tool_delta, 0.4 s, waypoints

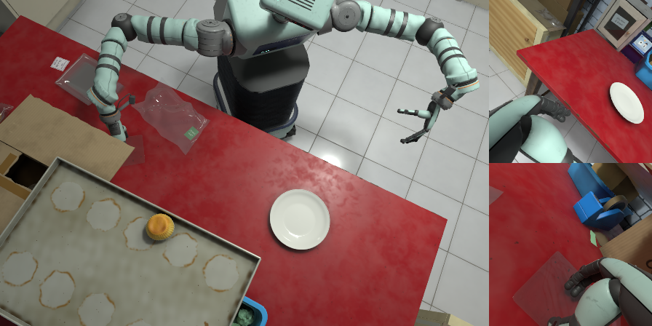R -386 1121 454, 0 100 5, 17 5 -98, 39, tips 13 13 104, 18 66 105, 3 65 105. L 523 970 458, -93 37 -5, -27 -56 78, 81, tips 13 10 103, 18 -89 104, 3 -90 105. Camera 1141, 2 95 32, 100 -2 0

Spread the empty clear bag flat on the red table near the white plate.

R500500503501500501501t500500500i500500500m500499500 L500500500500499501500t500500500
